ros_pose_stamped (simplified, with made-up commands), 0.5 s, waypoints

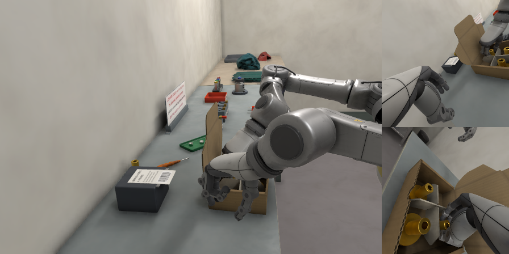R 573 107 43, 32 -19 -93, 51 86 0, 20, tips 15 31 134, 26 67 135, 7 66 136, -11 47 60. L 523 443 157, 17 -8 -98, -89 42 -19, 45, tips 14 -20 134, 25 -81 135, 7 -81 135, -11 -43 72. Base. Camera 419 958 509, 29 -90 -33, -96 -29 -7
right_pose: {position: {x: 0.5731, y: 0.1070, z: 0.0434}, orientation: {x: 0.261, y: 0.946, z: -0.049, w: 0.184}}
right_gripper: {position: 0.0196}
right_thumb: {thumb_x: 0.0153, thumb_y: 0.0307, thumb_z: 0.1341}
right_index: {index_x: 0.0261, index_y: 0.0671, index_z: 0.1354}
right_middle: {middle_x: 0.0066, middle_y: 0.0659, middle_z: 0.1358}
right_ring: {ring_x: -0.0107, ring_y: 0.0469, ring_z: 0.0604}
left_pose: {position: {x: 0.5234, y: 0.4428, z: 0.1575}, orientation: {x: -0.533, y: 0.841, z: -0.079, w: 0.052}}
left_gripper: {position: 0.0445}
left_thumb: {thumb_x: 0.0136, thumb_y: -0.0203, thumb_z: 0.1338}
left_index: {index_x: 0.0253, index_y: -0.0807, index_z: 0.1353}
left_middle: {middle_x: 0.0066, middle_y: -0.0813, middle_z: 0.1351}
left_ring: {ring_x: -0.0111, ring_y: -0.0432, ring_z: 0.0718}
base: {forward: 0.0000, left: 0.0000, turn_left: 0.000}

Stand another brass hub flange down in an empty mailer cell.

right_pose: {position: {x: 0.5539, y: 0.1013, z: 0.1034}, orientation: {x: 0.261, y: 0.947, z: -0.051, w: 0.179}}
right_gripper: {position: 0.0278}
right_thumb: {thumb_x: 0.0153, thumb_y: 0.0275, thumb_z: 0.1336}
right_index: {index_x: 0.0261, index_y: 0.0723, index_z: 0.1349}
right_middle: {middle_x: 0.0066, middle_y: 0.0720, middle_z: 0.1349}
right_ring: {ring_x: -0.0107, ring_y: 0.0464, ring_z: 0.0619}
left_pose: {position: {x: 0.5847, y: 0.3777, z: 0.1875}, orientation: {x: -0.433, y: 0.895, z: -0.058, w: 0.088}}
left_gripper: {position: 0.0454}
left_thumb: {thumb_x: 0.0133, thumb_y: -0.0206, thumb_z: 0.1346}
left_index: {index_x: 0.0253, index_y: -0.0804, index_z: 0.1353}
left_middle: {middle_x: 0.0066, middle_y: -0.0822, middle_z: 0.1357}
left_ring: {ring_x: -0.0111, ring_y: -0.0432, ring_z: 0.0720}
base: {forward: -0.0003, left: -0.0004, turn_left: 0.000}
